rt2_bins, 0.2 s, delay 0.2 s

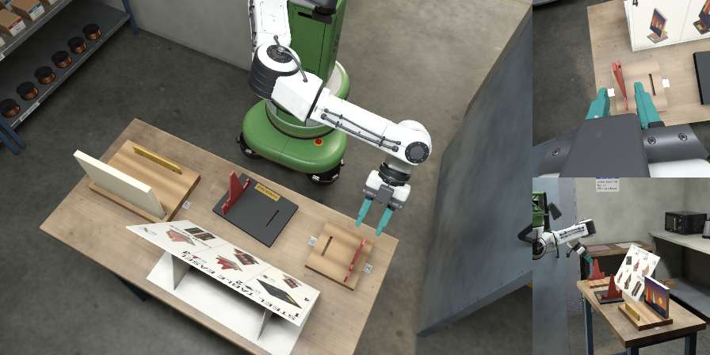R 775 474 173, 65 -3 -76, -5 -100 0, 39. Base. Camera 1237 434 1090, -45 -23 -87, -43 90 -1

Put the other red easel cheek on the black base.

0 128 128 127 127 127 129 149 128 128 128
